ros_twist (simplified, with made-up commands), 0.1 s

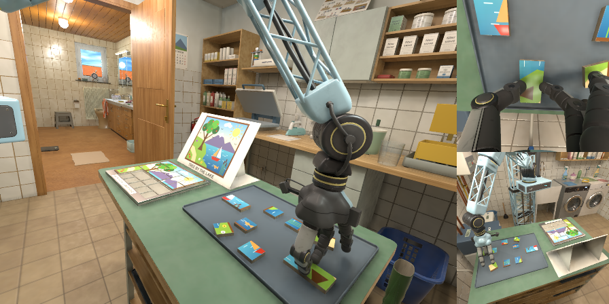R 464 -634 35, 0 0 -100, 95 -33 0, 24, tips 0 -25 176, 30 108 170, 0 22 178, -30 110 168. Base. Camera 29 -651 363, 84 48 -26, 51 -86 8

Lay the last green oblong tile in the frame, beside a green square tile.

twist: {linear: {x: 0.000, y: 0.001, z: 0.030}, angular: {x: 0.00, y: 0.00, z: 0.00}}
gripper: {position: 0.009}
thumb: {thumb_x: 0.000, thumb_y: 0.000, thumb_z: 0.000}
index: {index_x: 0.000, index_y: -0.026, index_z: 0.016}
middle: {middle_x: 0.000, middle_y: 0.000, middle_z: 0.000}
ring: {ring_x: 0.000, ring_y: -0.026, ring_z: 0.016}
cmd_vel: {linear: {x: 0.000, y: 0.000}, angular: {z: 0.00}}
